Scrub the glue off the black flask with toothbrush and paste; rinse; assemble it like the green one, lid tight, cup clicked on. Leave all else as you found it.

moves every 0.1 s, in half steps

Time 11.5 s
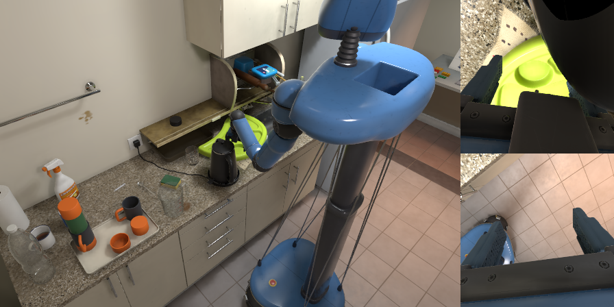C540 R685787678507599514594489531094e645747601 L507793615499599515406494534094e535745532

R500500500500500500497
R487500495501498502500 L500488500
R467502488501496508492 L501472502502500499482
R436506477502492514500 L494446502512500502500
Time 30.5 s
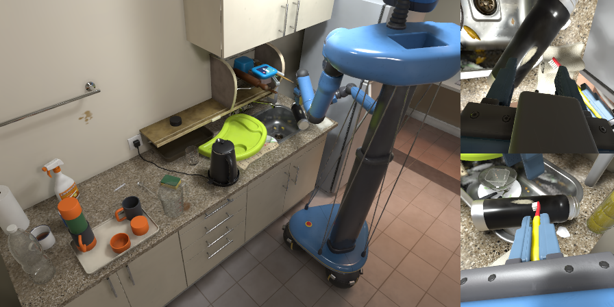C540 R643788728415550514497469595011e721754645 L616787725512597520587480545063e618752635

R523524534573468471500 L482558540477574532537
R526522535569466468500 L488546529475564524524
R525522533566464467500 L496530515480544515500
R526522530566462465500 L500516504489526509500
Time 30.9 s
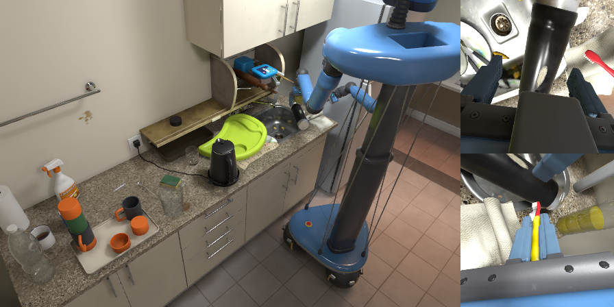C540 R648794736423561521463431562011e720754648 L614796731501600501600499507094e618746650

R527522528562462467500
R525516522551468472500 L499500498
R517510514536476478500 L499498498500500500500
R508506509521486487500
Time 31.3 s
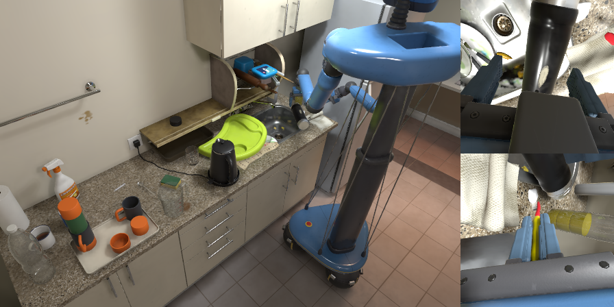C540 R653797740430567527439425526011e720753649 L614796730500600500600500504094e618746651

hold
hold
R500500500500500500500 L500500500
hold
hold
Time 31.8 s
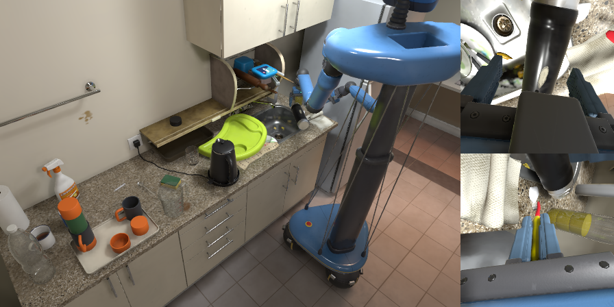C540 R653797741431567527438426524011e720753649 L614796731500600500600500505094e618746651

hold
hold
L500498500
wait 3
R492506501
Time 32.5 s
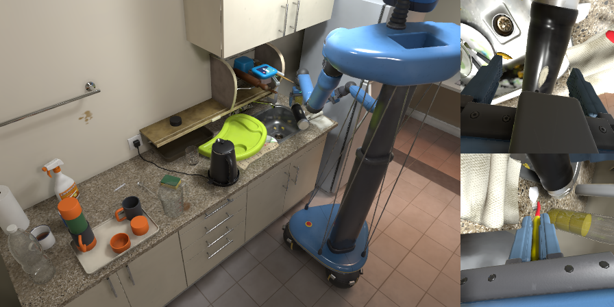C540 R653798741431567527438426525011e720753649 L614796731500600500600500505094e618746651

R483514505
R470526511
R461534515
R461534515
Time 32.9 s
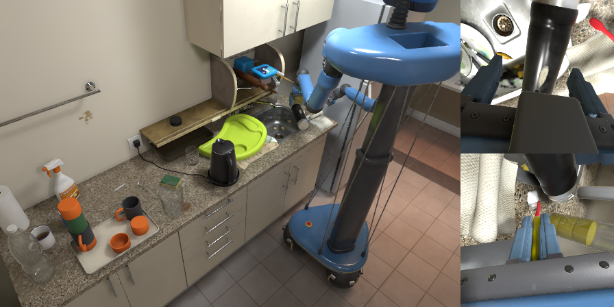C540 R646804743431567527438426525011e717752654 L614796731500600500600500505094e618746651

R470530511
R483524505
R494516501 L503502501
R501514497 L506512508500498500500
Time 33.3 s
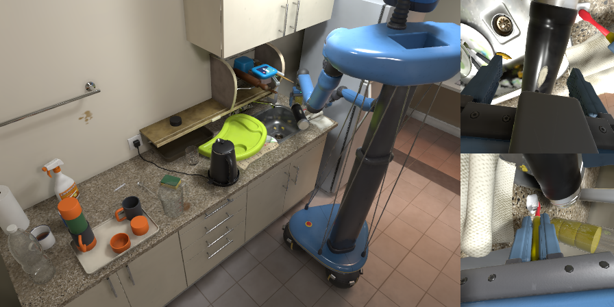C540 R643807745430566528439425524011e715751657 L615796731500600500600500505094e618746651

R506514498 L506524519
R507510497 L506538530500498500500
R509504496 L511548537500498500500
R515488494 L511550530500498500500
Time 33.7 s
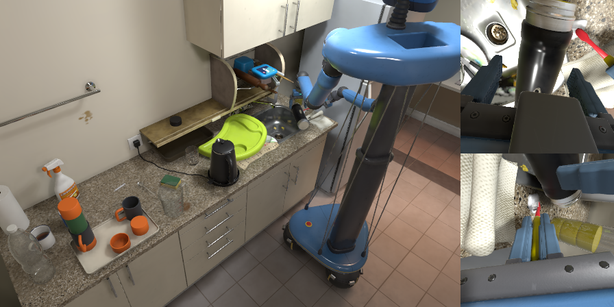C540 R644808744430566527438425524011e715751656 L616806737500600500600500507094e619743657

R521470489 L509548520
R532450484498498501500 L506544508
R541446474498496505500 L503540501
R537458460498488516500 L499530498
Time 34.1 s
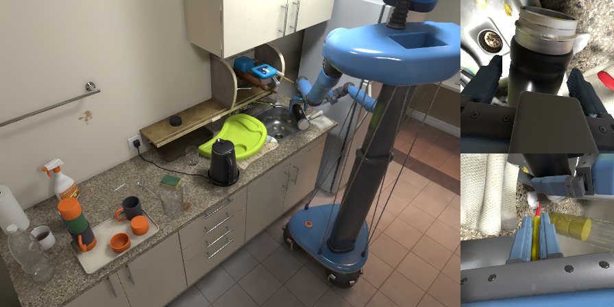C540 R651798740428565525439424524011e719753651 L618815739500600499600500507094e619740661

R525476446498478527500 L500520500502498499460
R495490437502470540500 L501510502500498500460
R465498434508466549500 L500504500500500500460
R442500446514476553500
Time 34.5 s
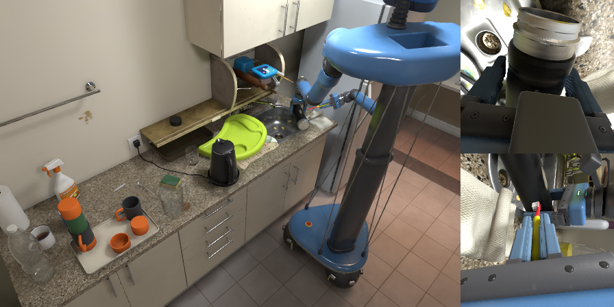C540 R648796726408538509462408509011e722754646 L618817739500600500600500508077e619740662

R429502461513490551500 L499500498500500500460
R434512474510498539500 L500498500500500500460
R449518483508502525500 L500498500500500500490
R472518490505504511500 L500498500500500500490
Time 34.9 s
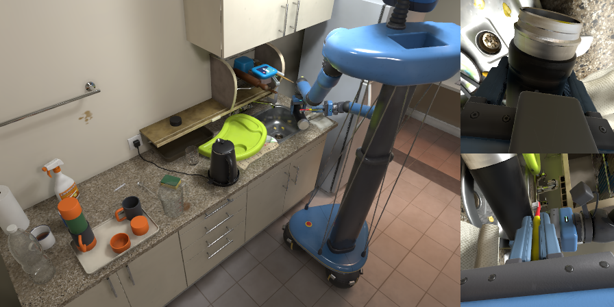C540 R635799721401513509487401502011e719753650 L617817739500600500600500508073e619740661

R490514496502502504500 L500498500500500500490
R497506497
hold
R499502498501500497500
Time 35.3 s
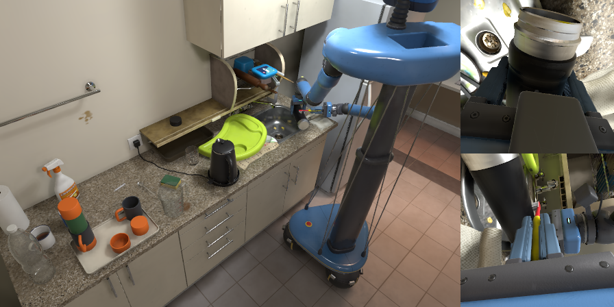C540 R635800721401511510489401501011e718753651 L617817739500600500600500508073e619740662

hold
hold
hold
R501502482
R504502448
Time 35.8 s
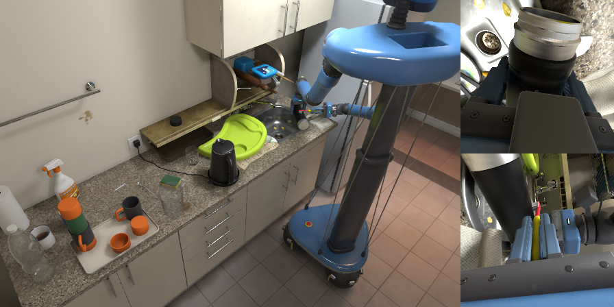C540 R635800719401511510489401501011e719753649 L617817739500600500600500507073e619740662

R504502459
R499502518
R494502568
R493502586
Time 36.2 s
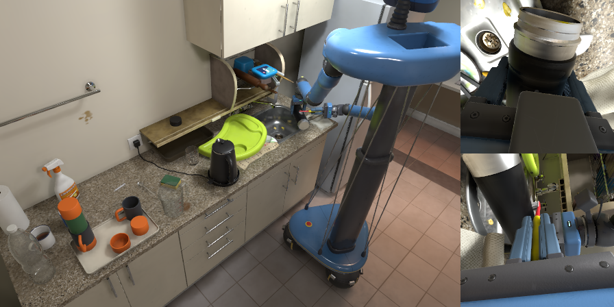C540 R635800721401511510489401501012e718753651 L618817739500600500600500508074e619740661

hold
R501500478
R506502428
R509502409
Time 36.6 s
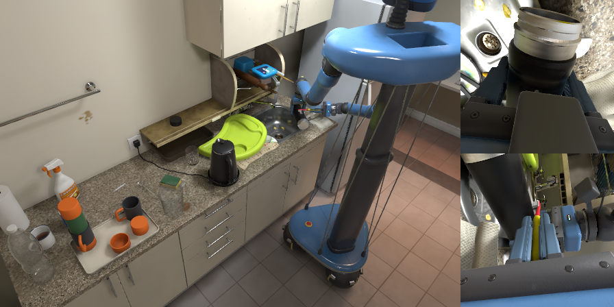C540 R634800721401511511489401501011e718753650 L617817740500600500600500508074e619740662

R505500446
R498502516
R493502570
R493504586
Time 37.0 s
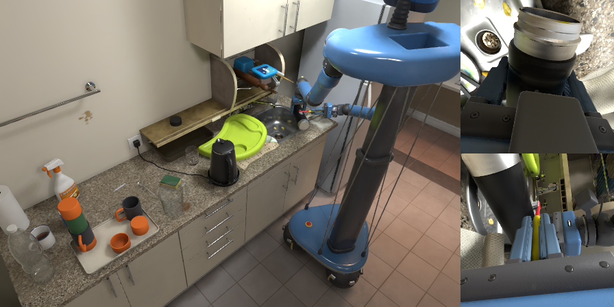C540 R634800721401512510488401501011e718753651 L618817739500600500600500508073e619740661

hold
R503502477
R507502425
R508502407
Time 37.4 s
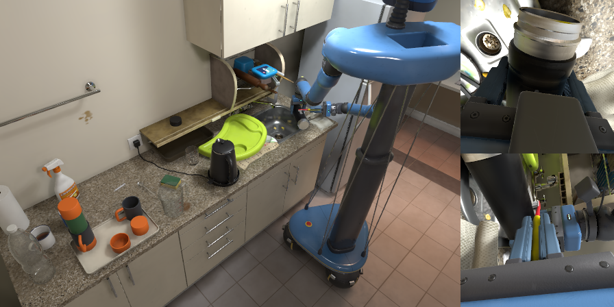C540 R634800721401511511489401501011e718753651 L617817740500600500600500508073e619740662

R505504446
R498504516
R494502568
R493504586
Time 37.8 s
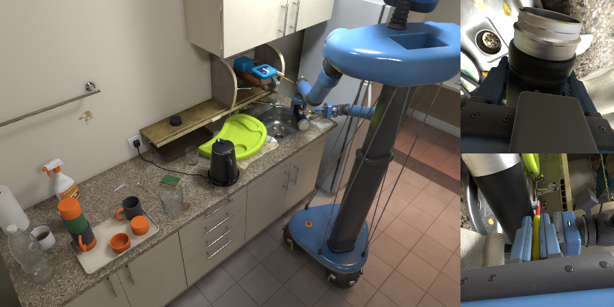C540 R635800721401512510488401501011e718753652 L618817739500600500600500508073e619740661

hold
R501504478
R507504425
R507504405
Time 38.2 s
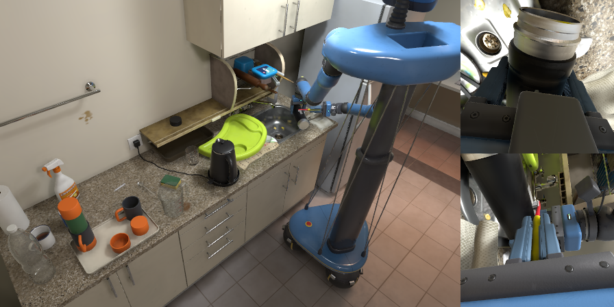C540 R634800721401511511489401501011e718753651 L617817740500600500600500508074e619740662

R504504444
R500504515
R494504568
R491504586
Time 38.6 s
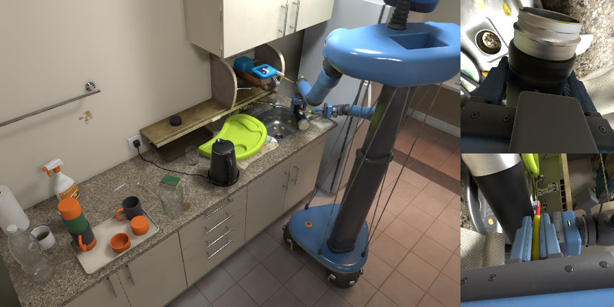C540 R635800721401511510489401501011e718752652 L618817739500600500600500508073e619740661

R495504545
R503504477
R507504425
R508504407
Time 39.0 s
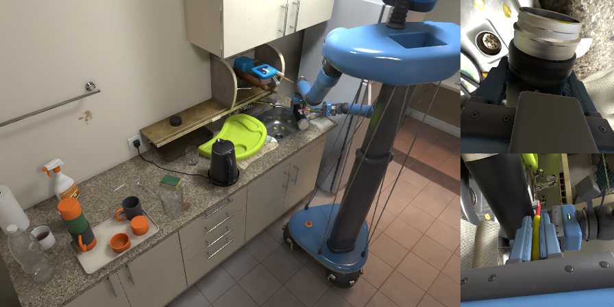C540 R634800721401511511489401501011e718753651 L617817740500600500600500508073e619740662

hold
R499506513
R493504566
R493504586
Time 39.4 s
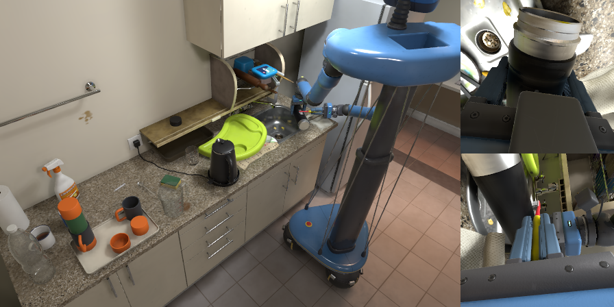C540 R634800721401511510489401501011e718752652 L618817739500600500600500508073e619740661

hold
R503504477
R507506425
R507504405
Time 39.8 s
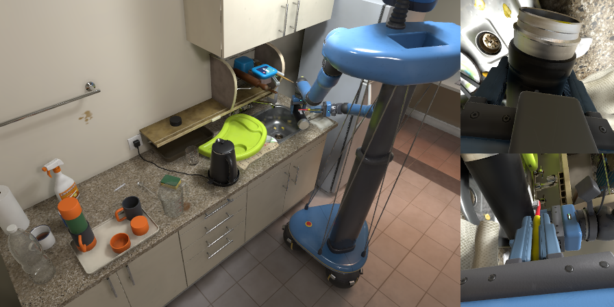C540 R635800721401511511489401501011e718753651 L617817740500600500600500508073e619740662

R504504444
R498504516
R493504566
R493504586
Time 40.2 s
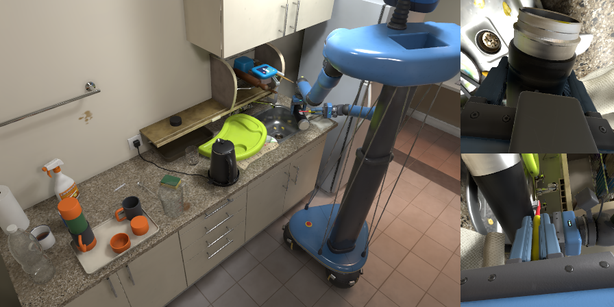C540 R634800721401511510489401501011e718753652 L618817739500600500600500508073e619740661

R498504546
R501504478
R506506423
R507504405
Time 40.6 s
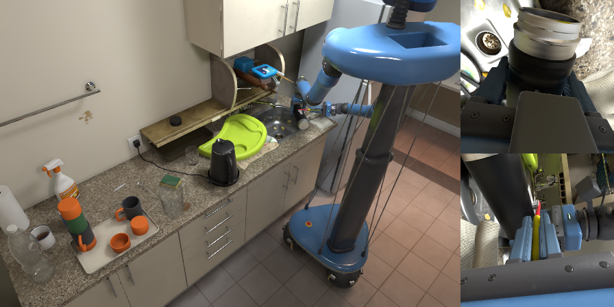C540 R634800721401510511490401501011e718753651 L617817740500600500600500508073e619740662

R505504446
R500504515
R493504566
R493504586
